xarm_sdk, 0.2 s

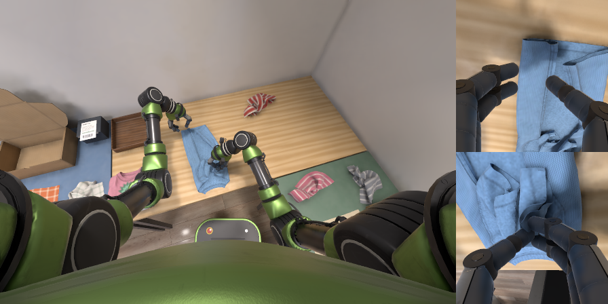R 414 56 56, -9 25 -96, 7 -96 -25, 0, tips 0 -6 145, 12 4 147, -12 5 147. L 620 242 89, 0 0 -100, 34 -94 0, 30, tips 0 24 145, 12 -23 147, -12 -23 146. Base. Head 0 63. Camera 97 1 829, 45 0 -89, 0 -100 0
right.set_servo_cartesian([413.7, 56.4, 55.5, -165.3, 4.0, 5.2])
right.set_gripper_position(0)
right.move_thumb(0.0, -5.7, 145.1)
right.move_index(11.5, 4.1, 146.6)
right.move_middle(-11.5, 5.4, 147.2)
left.set_servo_cartesian([620.1, 242.1, 89.2, 180.0, 0.0, 20.0])
left.set_gripper_position(201)
left.move_thumb(0.0, 24.1, 145.5)
left.move_index(11.5, -22.7, 146.6)
left.move_middle(-11.5, -22.9, 146.5)
base.move(0.0, 0.0, 0.0)
head.move(0.0, 63.0)

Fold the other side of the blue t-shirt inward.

right.set_servo_cartesian([400.5, 66.3, 50.1, -163.2, 4.4, 5.8])
right.move_thumb(0.0, 24.1, 125.5)
right.move_index(11.5, -19.8, 132.7)
right.move_middle(-11.5, -19.9, 132.8)
left.set_servo_cartesian([620.0, 242.1, 89.3, 180.0, 0.0, 20.0])
left.set_gripper_position(204)
left.move_thumb(0.0, 24.0, 145.7)
left.move_index(11.5, -23.2, 146.9)
left.move_middle(-11.5, -23.4, 146.7)
